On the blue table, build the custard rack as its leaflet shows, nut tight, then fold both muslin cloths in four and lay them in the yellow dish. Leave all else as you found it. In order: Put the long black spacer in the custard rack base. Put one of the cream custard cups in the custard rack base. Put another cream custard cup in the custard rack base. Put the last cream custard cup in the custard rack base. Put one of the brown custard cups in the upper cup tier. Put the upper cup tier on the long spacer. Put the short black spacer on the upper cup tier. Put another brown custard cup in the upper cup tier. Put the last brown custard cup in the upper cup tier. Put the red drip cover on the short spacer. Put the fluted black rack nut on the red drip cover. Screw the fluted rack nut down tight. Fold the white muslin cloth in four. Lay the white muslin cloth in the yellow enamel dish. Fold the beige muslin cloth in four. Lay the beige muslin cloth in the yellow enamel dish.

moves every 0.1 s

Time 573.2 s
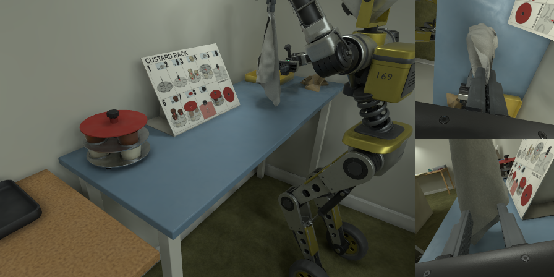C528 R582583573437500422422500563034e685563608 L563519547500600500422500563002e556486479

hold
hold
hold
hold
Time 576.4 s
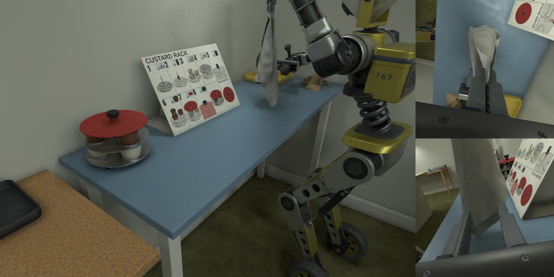C528 R582583573437500422422500563034e685563607 L563519547500600500422500563002e556486479

hold
hold
hold
L500500500500497500500
R500501500 L500500500500494500500
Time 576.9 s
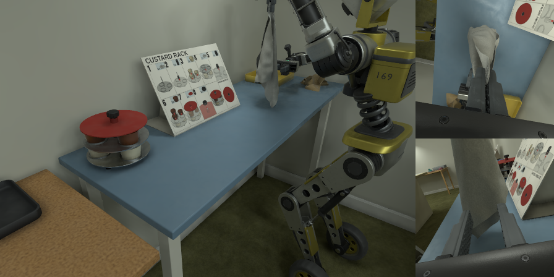C528 R582583573437500422422500563034e685563607 L563519547500600500421500561002e556486479

L500499500500492500500
R499501500 L500499500500490500500
R499502500 L500500500500489500500
L500500499500489500500
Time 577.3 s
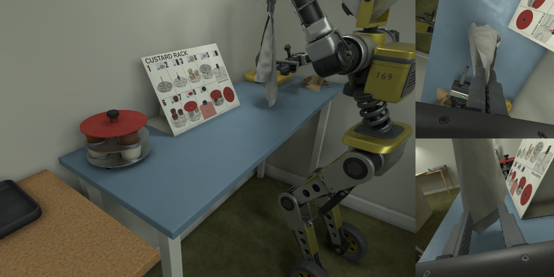C528 R581583573437500422422500563034e685563607 L563519547500600500413500549002e557486479

R500501500 L500500499500489500500
R500501499 L500500500500489500500
R500502499 L501499500500489500500
L501499500500489500500
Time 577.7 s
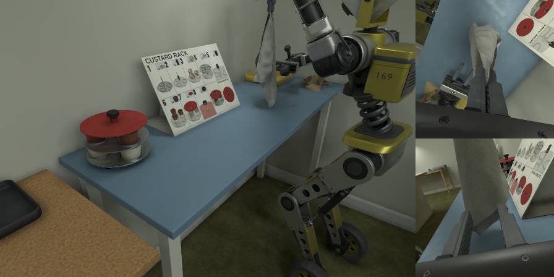C528 R581584572437500422422500563034e685563607 L563519547500600500406500534002e558485478

R500501500 L500499500500489500500
R499501500 L500500500500489500500e506497499
R499502500 L500500499500489500500
R500502500500500500503 L500500499500489500500
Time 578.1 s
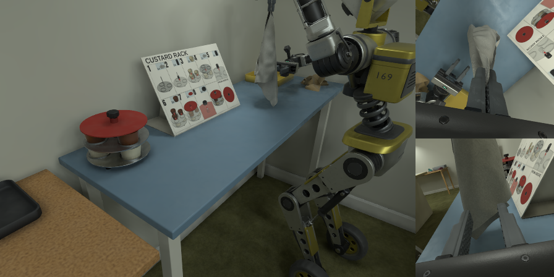C528 R581585572437500422422500563034e684564607 L563519547500600500402500518002e560484478

L500499499500489500500
R500501500 L500499500500489500500e499500500
R500501500 L500500500500489500500e495503501
R500502500 L499500499500489500500
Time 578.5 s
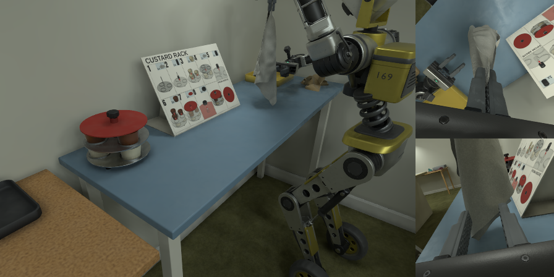C528 R581585572437500422422500563037e684564607 L563519547500600500400500503002e560484478

L500500499500490500500e497501500
R500501500 L501499499500490500500
R499501500 L500500500500489500500
R499501500 L500500500500489500500
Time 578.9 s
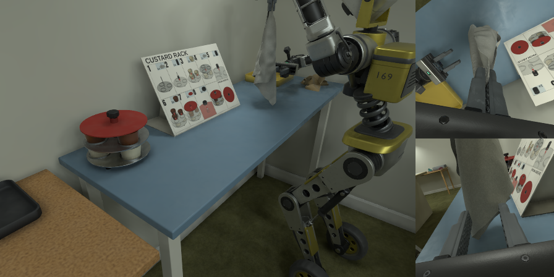C528 R581586572437500422422500563037e684564607 L563519546500600500401500485002e559484477

R500501500 L500499500500489500500
R500502500 L500499500500489500500
L500499499500489500500e496503501
R500501500 L500500499500489500500
